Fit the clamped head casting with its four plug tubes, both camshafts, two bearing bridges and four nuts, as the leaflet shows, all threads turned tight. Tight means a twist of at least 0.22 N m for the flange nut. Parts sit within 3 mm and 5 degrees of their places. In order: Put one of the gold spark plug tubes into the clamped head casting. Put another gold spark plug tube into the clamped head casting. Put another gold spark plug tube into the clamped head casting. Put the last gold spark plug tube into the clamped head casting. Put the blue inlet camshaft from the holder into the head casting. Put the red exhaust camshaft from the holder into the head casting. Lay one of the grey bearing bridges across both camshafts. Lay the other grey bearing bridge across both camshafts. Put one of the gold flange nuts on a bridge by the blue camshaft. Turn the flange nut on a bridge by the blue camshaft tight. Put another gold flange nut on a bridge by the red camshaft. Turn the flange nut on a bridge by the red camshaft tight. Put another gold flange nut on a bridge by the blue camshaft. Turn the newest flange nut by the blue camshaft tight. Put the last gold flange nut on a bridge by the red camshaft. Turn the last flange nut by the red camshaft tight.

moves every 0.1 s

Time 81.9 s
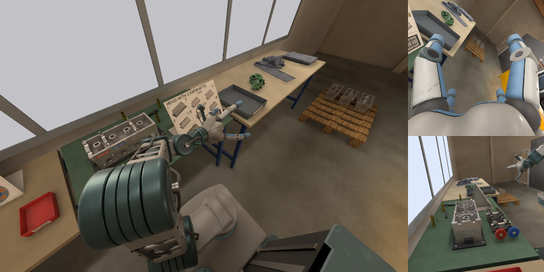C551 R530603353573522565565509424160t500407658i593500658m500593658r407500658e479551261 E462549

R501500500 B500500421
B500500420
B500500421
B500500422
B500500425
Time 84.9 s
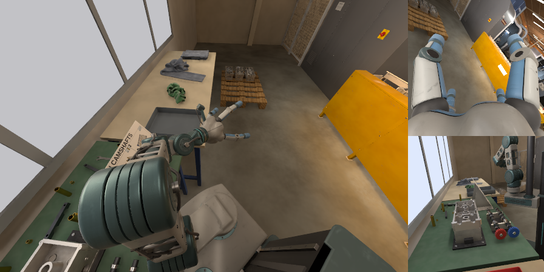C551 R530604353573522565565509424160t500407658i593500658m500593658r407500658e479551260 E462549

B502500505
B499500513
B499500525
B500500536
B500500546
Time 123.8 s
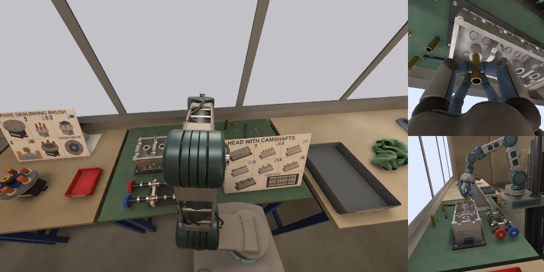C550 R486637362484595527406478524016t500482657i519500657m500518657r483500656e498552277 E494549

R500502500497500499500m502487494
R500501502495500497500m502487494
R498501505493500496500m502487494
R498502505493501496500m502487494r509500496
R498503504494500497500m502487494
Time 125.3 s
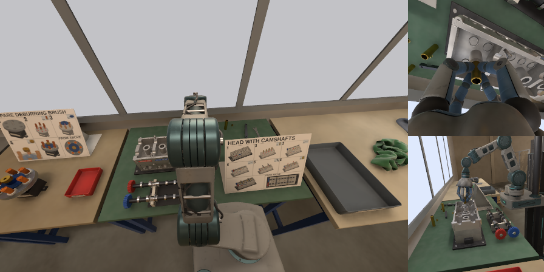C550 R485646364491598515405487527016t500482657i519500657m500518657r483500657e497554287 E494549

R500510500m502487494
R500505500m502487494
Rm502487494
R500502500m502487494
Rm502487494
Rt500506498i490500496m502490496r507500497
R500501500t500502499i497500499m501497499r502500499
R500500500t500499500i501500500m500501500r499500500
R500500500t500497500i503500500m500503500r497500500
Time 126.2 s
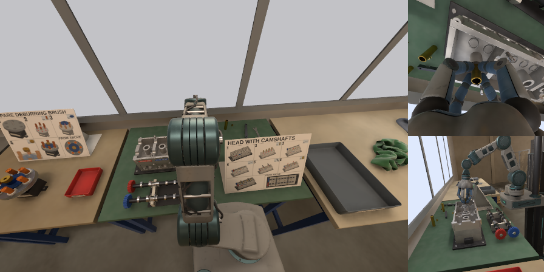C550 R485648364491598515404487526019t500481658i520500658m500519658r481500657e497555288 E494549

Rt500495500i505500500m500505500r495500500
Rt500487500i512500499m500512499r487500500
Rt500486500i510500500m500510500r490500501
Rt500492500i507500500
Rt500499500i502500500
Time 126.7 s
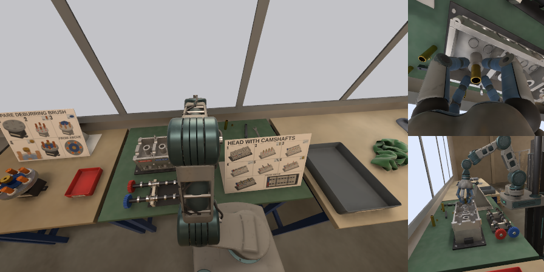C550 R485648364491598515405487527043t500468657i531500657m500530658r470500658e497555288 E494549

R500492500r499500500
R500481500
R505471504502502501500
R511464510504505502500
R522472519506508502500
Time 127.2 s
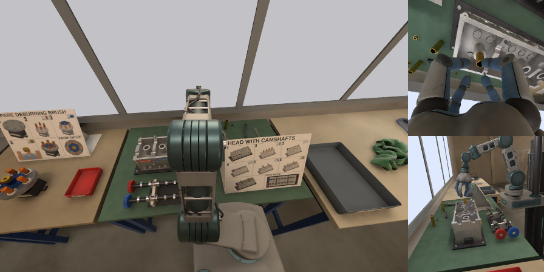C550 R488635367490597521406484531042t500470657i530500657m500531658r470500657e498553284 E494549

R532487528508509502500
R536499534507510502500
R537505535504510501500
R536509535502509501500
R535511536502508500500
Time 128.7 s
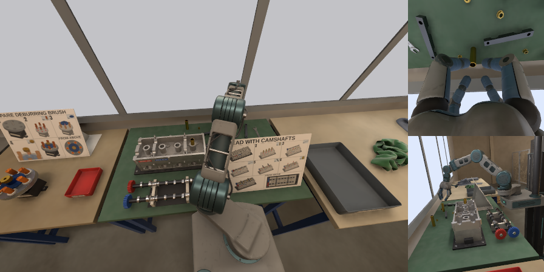C550 R539653420500595531428478566042t500470657i530500657m500531658r470500657e521571332 E494549

R507511510501503500500
R504508506
R501504502
hold
hold
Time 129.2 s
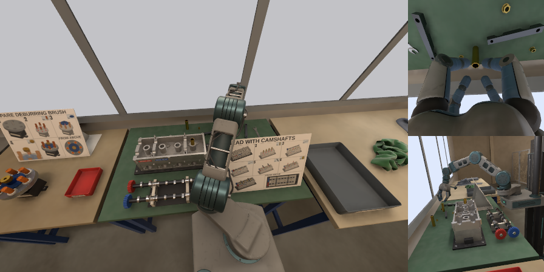C550 R541656422501595532430478568042t500470657i530500657m500531658r470500657e522574335 E494549

R500500500
hold
R500506501
R501513503
R502520506
R502524507
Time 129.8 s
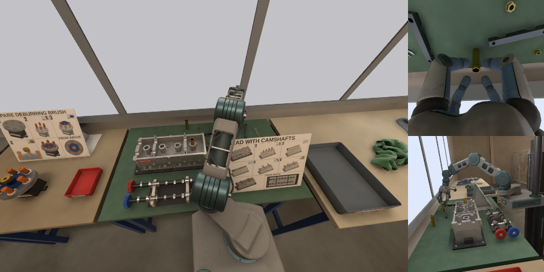C550 R541663424501595532430478568042t500470657i530500657m500531658r470500657e523576337 E494549

R501522507
R499518505t500502500i498500500m500497500r502500500
R500512504t500502499i497500499m500496499r503500499
R500508503t500501500i499500500m500498500r501500500
Rt500501500i498500500m500497499r503500500
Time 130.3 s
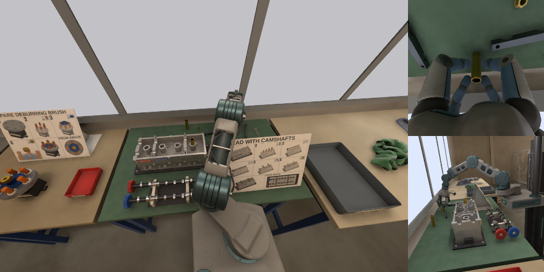C550 R541671426501595532430478568038t500471657i529500657m500528657r471500657e524581341 E494549

Rt500500501i500500501m500499500r500500501
Rt500501499i498500499m500497499r503500499
Rt500501500i499500500m500499500r501500500
Rt500505500i495500500m500496500r505500500
R500500500t500503501i497500501
Rt500504500i496500500m500496500r504500500
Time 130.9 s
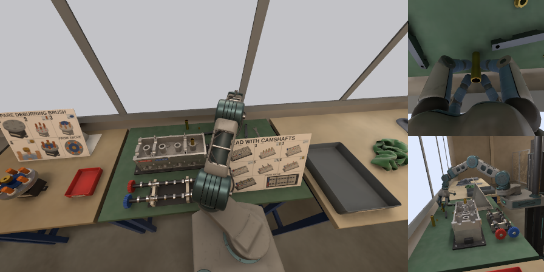C550 R541670426501595532430478568029t500475658i525500657m500524657r476500658e524581341 E494549

Rt500505500i495500500m500496500r505500500
Rt500505500i495500500m500496500r505500500
Rt500505500i495500500m500496500r505500500
Rt500501500i498500500m500496500r505500500
Rt500499500i501500500m500498500r501500500
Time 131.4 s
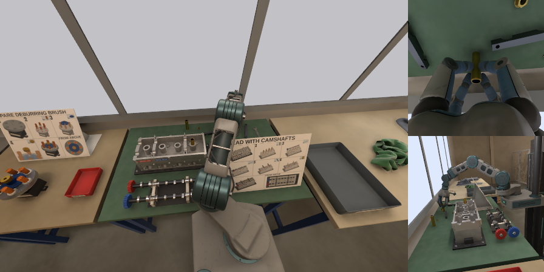C550 R541670426501595532430478568021t500480658i521500658m500520658r481500658e524581341 E494549

Rt500504498i495500497m500496498r505500497
Rt500508497i489500495m500492496r509500495
Rt500510496i486500494m500489494r512500494
hold
Rr510500495
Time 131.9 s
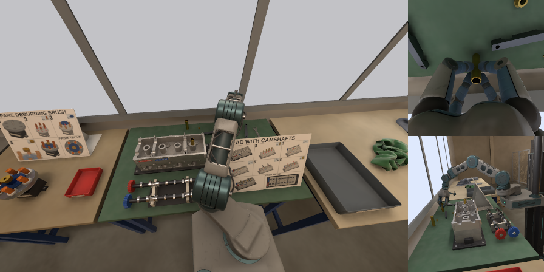C550 R541670426501595532430478568017t500481657i520500657m500518656r483500657e524581341 E494549

hold
hold
R500489500
R499477498
R490468490501497500500e492485484
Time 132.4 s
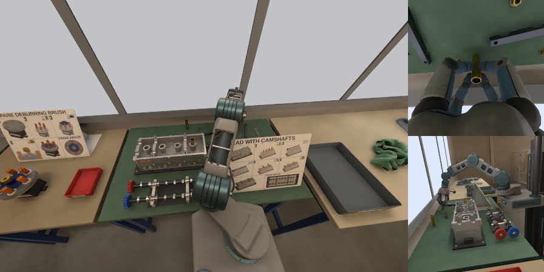C550 R540664425500595532429477567017t500481657i520500657m500517656r483500657e523579340 E494549

R480465481501493500500e486481474
R472467474500492499500
R469471472500492499500
R467475471500492499500
R466475470500492500500i487499494m501491496r509499496
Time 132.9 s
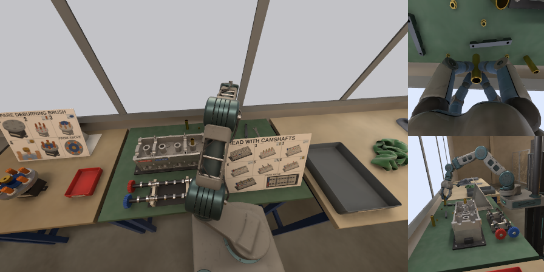C550 R524648411497594534420477555017t500481657i520500657m500517656r483500656e514567323 E494549

R465476469500492500500
R466478469499492500500
R465479469499491500500i487499494m501491496r509499496
R464480469499491500500i487499494m501491496r509499496
R464481469498492500500i487499494m501491496r509499496
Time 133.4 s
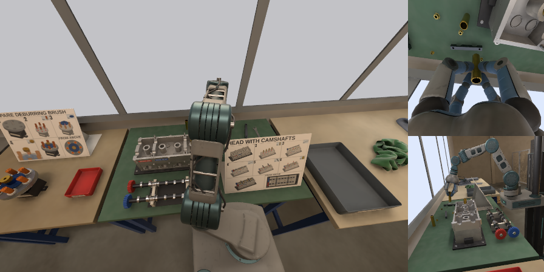C550 R505636394492594533412478542017t500481657i520500657m500518656r483500657e505558305 E494549

R463482469498492500500i487499494m501491496r509499496
R462484469499491500500i487499494m502491496r509499496
R462484469499491500500i487499494m502491496r509499496
R462486469498491500500i487499494m502491496r509499496
R462488469497492500500i487499493m502491495r509499495
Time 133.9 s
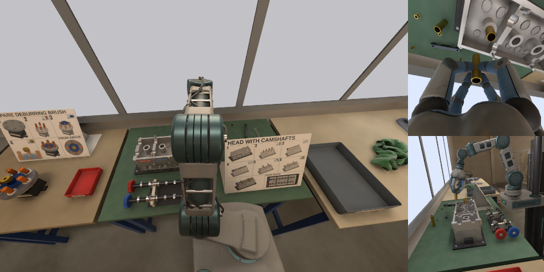C550 R485628377487595529406479528017t500481657i520500657m500518657r483500657e499553289 E494549

R461491469496492500500i487499493m502491495r509499495
R461494470496491499500i487499494m502491496r509499496
R465501474495491498500i487499494m502491496r509499496
R471507479495493497500i487499494m502491496r509499496
R480512487496495498500i487499494m502491496r509499496
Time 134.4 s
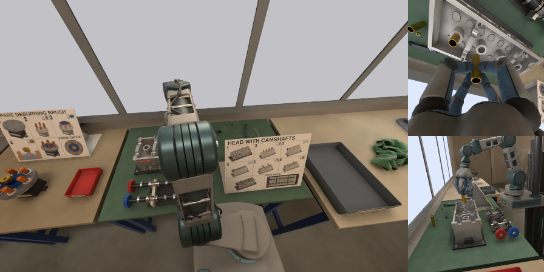C550 R466628363487597520403484516017t500481657i519500657m500518656r483500657e494552281 E494549

R487514493497496499500i487499494m502491496r509499496
R494512497i487499494m502491496r509499496
R498509500500499500500i487499494m502491496r509499496
R500504500i487499494m502491496r509499496
Ri487499494m502491496r509499496
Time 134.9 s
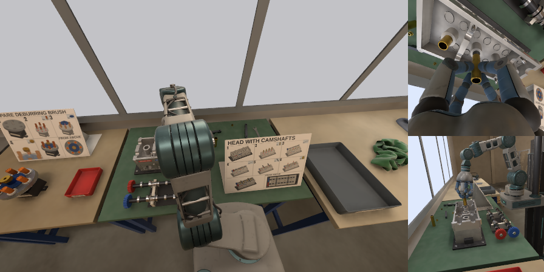C550 R464633361487598518402485513017t500481657i519500657m500518656r483500657e493553283 E494549

Ri487499494m502491496r509499496
R500500500i487499493m502491496r509499496
Ri486499493m502491496r509499496
R501502498503500502500i486499493m502491496r509499496
R503505497505500504500i487499494m502491496r509499496
R503506496506499505500t500508496i487499494m502491496r509499496
R502507497506500504500i487499494m502491496r509499496
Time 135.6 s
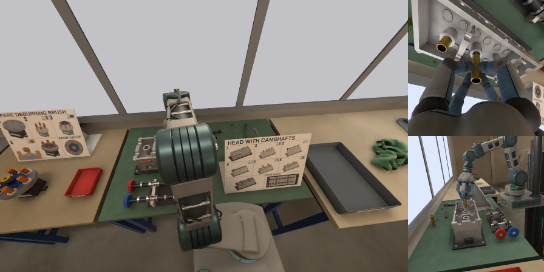C550 R464635361482596523403479511017t500481657i519500657m500518656r483500657e494552279 E494549

R502506498504500502500i487499494m502492496r509498496
R501505498i487499493m502491496r508498496
R500504500499500499500i487499494m502491496r508498496
R500502501497500498500i487499493m502491496r508498496
R499501502495500497500i487498494m502491496r508498496e495506510
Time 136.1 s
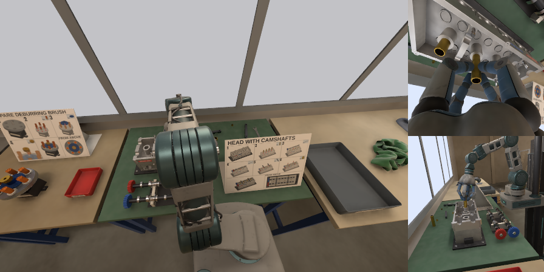C550 R465637360482595525403479511017t500481657i519500657m500518656r483500657e494552278 E494549

R498501504493500495500i487498494m502491496r508498496
R497502503494500495500i487498494m502491496r508498496
R497503504495500497500i486498493m502492496r508498496
R499502502i486498493m502491496r508498496
Ri487498493m502491496r508498496
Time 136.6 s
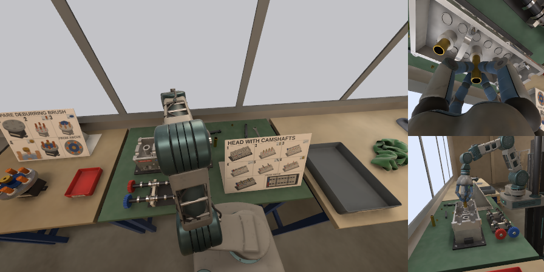C550 R464638362488598516402486513017t500481657i519500657m500518656r483500657e492555285 E494549

Ri487498493m502491496r508498496
R500500500i487498494m502491496r508498497
R500501500i487498494m502492496r508498497
R500506500500500499500i487498494m502492496r508498497
R500512500i486498493m502491496r508498496
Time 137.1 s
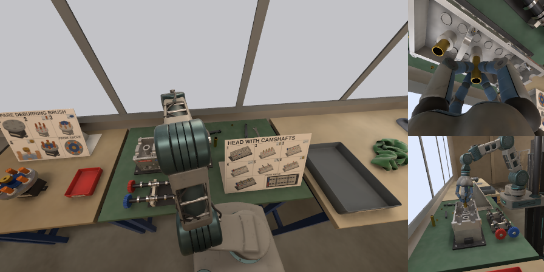C550 R464640362488598516402486513017t500481657i519500657m500518656r483500657e491555285 E494549

R500517500i486498493m502491496r508498496
R500518500i486498493m502491496r508498496
R500515500i487498494m503491496r508498496
R500511499i487498494m503491496r508498496
R500506500i487498494m503492496r508498496
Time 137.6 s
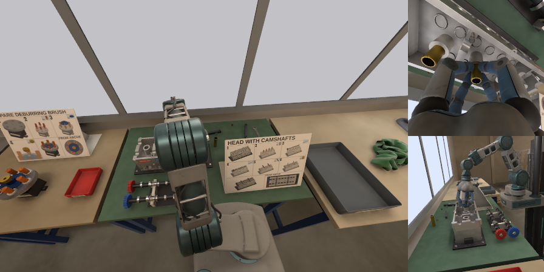C550 R464648362489598516402486513017t500482657i519500657m500518656r483500657e490556288 E494549

Ri487498494m503492496r508498496
Ri487498494m503491496r508498496
Ri487498494m503491496r508498496
Rt500506497i490499495m502494497r506499497
R500501500t500502499i497500499m501498499r502500499
R500500500t500499500i501500500m500501500r499500500
Rt500497500i503500500m500503500r497500500
Rt500495500i505500500m500505500r495500500
Rt500489500i512500500m500512500r487500500
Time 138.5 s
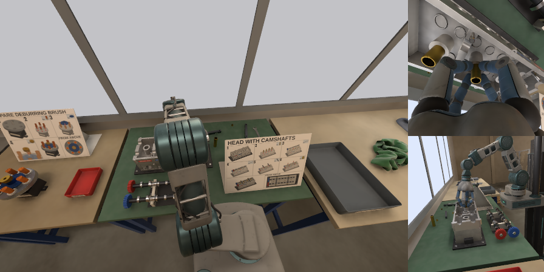C550 R464648362489598516402487513025t500477657i523500657m500522656r479500657e490556288 E494549

Rm500510500r490500500
Ri506500501m500507501
R500492500t500498501
R500480500r499500501
R506471505502498502500
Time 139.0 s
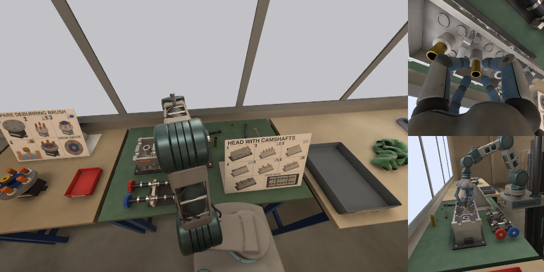C550 R464642362488598516402486512042t500469658i531500658m500531657r470500657e491555286 E494549

R515466512506495503500t500501500
R529471517507493502500
R540480519505492500500
R548490520504493499500
R551495518503494498500
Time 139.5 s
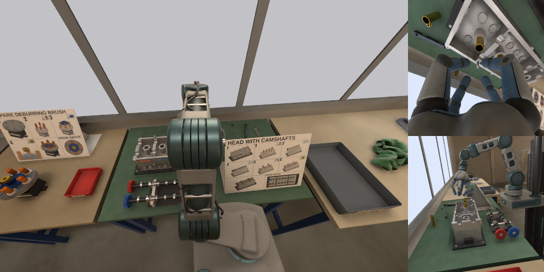C550 R483631371484596524401484498042t500470658i531500658m500531658r470500658e498553285 E494549

R551499515502494497500
R552502514501494497500
R552508513500495498500
R551513512499495500500
R547520511498495503500e522510528
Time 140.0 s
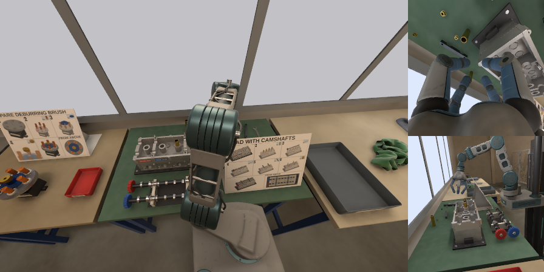C550 R511635379484596523402487487042t500470658i531500658m500531658r470500658e506553295 E494549

R544527511497495504500
R534532508497496505500
R522534507498497504500
R511531504499498503500
R504525502
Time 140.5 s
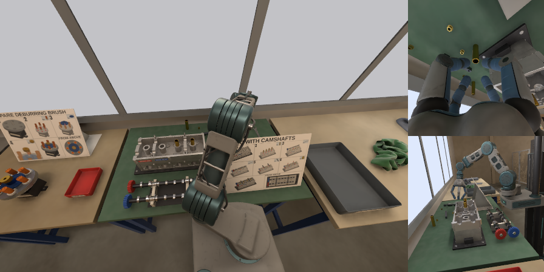C550 R523650382476595517404479482042t500470658i531500658m500531657r470500658e518560310 E494549

R501517502
R499511501500500500500
R499506500
hold
hold
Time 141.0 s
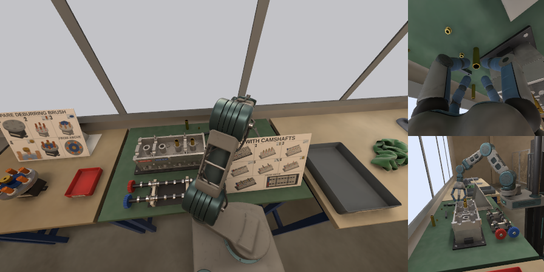C550 R523656383475595517404479481042t500470658i531500658m500531657r470500658e519562312 E494549

R498507500
R497515501
R496521503
R495523503
R495520502
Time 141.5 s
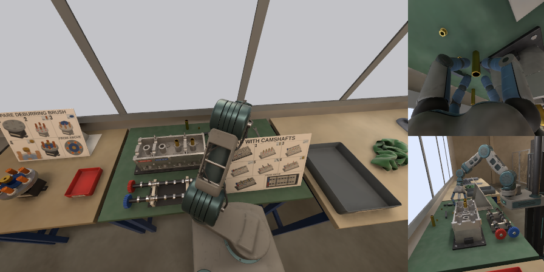C550 R522666384475595517404479481042t500470658i531500658m500531657r470500658e520564315 E494549

R496515502t500504500i496500500m500496500r504500500
R497510502t500504498i494500498m500495498r506500498
R498506501t500503500i496500500m500496500r503500500
R499503501t500503499i495500499m500496499r504500499
R500501500t500499500i501500500m500502500r499500500
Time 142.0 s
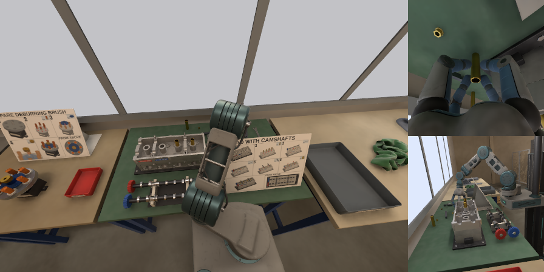C550 R520670385475595517404479481032t500474657i525500657m500526657r474500657e520566318 E494549

Rt500500501i501500500m500500501
Rt500504501i496500501m500497501r504500501
Rt500504501i496500501m500497501r504500501
Rt500506499i495500500m500495500
Rt500506500i494500500m500495500r506500500
Rt500506500i494500500m500494500r506500500
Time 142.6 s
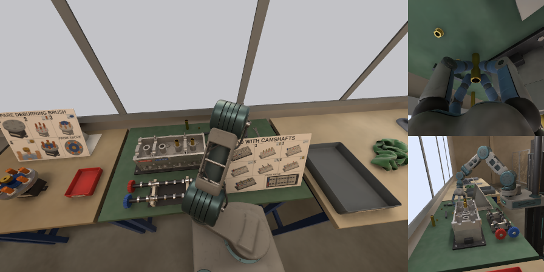C550 R520670385476595517404479481023t500480657i521500658m500522658r478500658e520566318 E494549

Rt500505500i494500500m500495500r506500500
Rt500501499i498500499m500499499r502500499
Rt500504498i494500497m500494497r507500497
Rt500507496i490500494m500489494r511500494
Rt500509496i487500493m500486493r514500493
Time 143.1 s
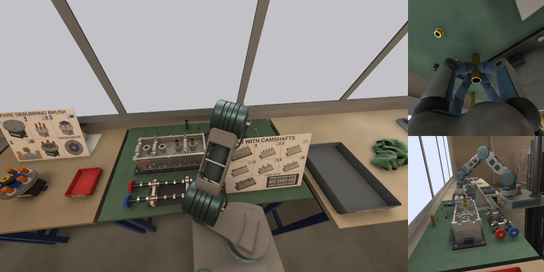C550 R520670385476595517404479481018t500482658i518500658m500520657r481500658e520566318 E494549

Rm500487494
hold
hold
R500488500
R500475500
